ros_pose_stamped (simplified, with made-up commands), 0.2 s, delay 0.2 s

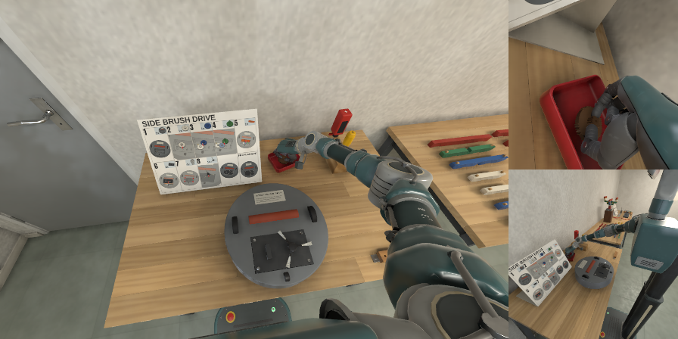R 673 -227 789, 18 -6 -98, 62 78 7, 3, tips 18 33 106, 19 58 108, 6 45 66, -10 42 59, -22 41 53. Base. Camera 127 -15 1490, 58 -8 -81, -14 -99 0
pose: {position: {x: 0.6731, y: -0.2268, z: 0.7893}, orientation: {x: 0.330, y: 0.939, z: 0.004, w: 0.096}}
gripper: {position: 0.0034}
thumb: {thumb_x: 0.0175, thumb_y: 0.0332, thumb_z: 0.1064}
index: {index_x: 0.0186, index_y: 0.0585, index_z: 0.1079}
middle: {middle_x: 0.0062, middle_y: 0.0447, middle_z: 0.0659}
ring: {ring_x: -0.0099, ring_y: 0.0421, ring_z: 0.0587}
little: {little_x: -0.0218, little_y: 0.0409, little_z: 0.0531}
base: {forward: 0.0000, left: 0.0000, turn_left: 0.000}

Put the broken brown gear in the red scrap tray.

pose: {position: {x: 0.6732, y: -0.2270, z: 0.7894}, orientation: {x: 0.330, y: 0.939, z: 0.004, w: 0.096}}
gripper: {position: 0.0040}
thumb: {thumb_x: 0.0175, thumb_y: 0.0322, thumb_z: 0.1064}
index: {index_x: 0.0185, index_y: 0.0595, index_z: 0.1079}
middle: {middle_x: 0.0062, middle_y: 0.0447, middle_z: 0.0660}
ring: {ring_x: -0.0101, ring_y: 0.0422, ring_z: 0.0581}
little: {little_x: -0.0215, little_y: 0.0409, little_z: 0.0532}
base: {forward: -0.0002, left: 0.0001, turn_left: 0.000}
